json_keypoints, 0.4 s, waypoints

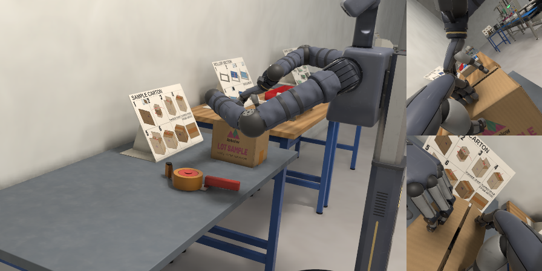R 502 -63 979, 1 0 -100, 100 -6 1, 96, tips 15 -12 123, 21 106 124, 4 107 125, -13 107 121, -28 105 102. L 500 47 967, -3 -48 -88, 6 88 -48, 38, tips 15 -20 124, 21 -73 126, 4 -72 125, -12 -74 122, -28 -76 109. Base. Camera -273 1869 1446, 44 -86 -27, -88 -47 7
{"right": {"points": [501.0, -62.6, 1099.5, 444.3, -59.3, 978.9, 560.1, -66.7, 980.1], "thumb": [15.2, -12.5, 122.7], "index": [21.1, 106.3, 124.0], "middle": [3.6, 106.7, 125.4], "ring": [-12.7, 106.6, 121.4], "little": [-28.4, 104.5, 102.2]}, "left": {"points": [503.3, 103.8, 1072.0, 501.5, 72.0, 952.8, 498.1, 21.4, 980.2], "thumb": [14.8, -19.8, 124.2], "index": [20.7, -73.0, 125.5], "middle": [4.1, -71.9, 125.1], "ring": [-12.1, -74.1, 121.8], "little": [-27.8, -76.4, 109.3]}, "base": [0.0, 0.0, 0.000]}

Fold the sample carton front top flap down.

{"right": {"points": [499.3, -107.2, 1163.9, 441.6, -103.6, 1043.8, 557.3, -111.4, 1044.0], "thumb": [14.6, -12.6, 122.8], "index": [21.0, 106.2, 124.2], "middle": [3.8, 106.1, 124.8], "ring": [-12.7, 106.8, 121.3], "little": [-28.3, 104.6, 102.3]}, "left": {"points": [507.2, 146.1, 1147.1, 505.1, 115.2, 1027.7, 501.8, 64.5, 1054.8], "thumb": [14.8, -20.1, 124.1], "index": [20.7, -73.0, 125.8], "middle": [4.2, -73.2, 125.6], "ring": [-12.1, -74.0, 121.8], "little": [-27.7, -76.2, 109.3]}}
